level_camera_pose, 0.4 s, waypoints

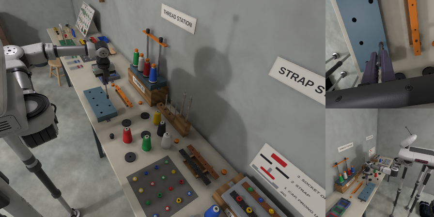R -294 629 907, -9 99 15, 85 0 53, 7. Base. Camera 830, 5 67 74, 100 -8 0
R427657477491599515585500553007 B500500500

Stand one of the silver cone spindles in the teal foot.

R393661498491598515585500553000
